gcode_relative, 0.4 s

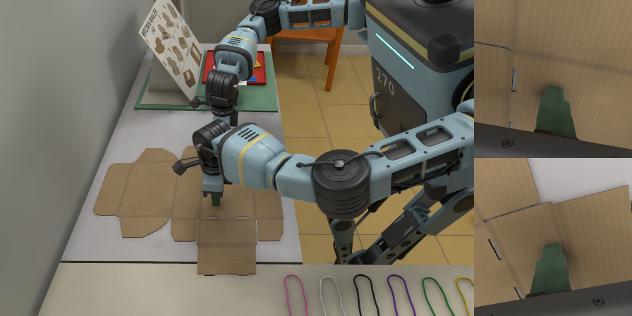R 513 -168 15, 1 1 -100, -23 -97 -2, 0. L 564 60 15, 0 1 -100, -21 -98 -1, 0. Base. Camera 623 680 733, -13 -73 -67, -98 17 1

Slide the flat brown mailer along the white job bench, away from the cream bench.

T1 G91 G1 X3.4 Y-4.5 Z28.0 A-0.2 B-0.4 C-0.3 S0.0
T2 G91 G1 X6.5 Y7.5 Z30.1 A-0.3 B0.2 C0.0 S0.0
M100 (base) 0.0 -0.2 -0.1
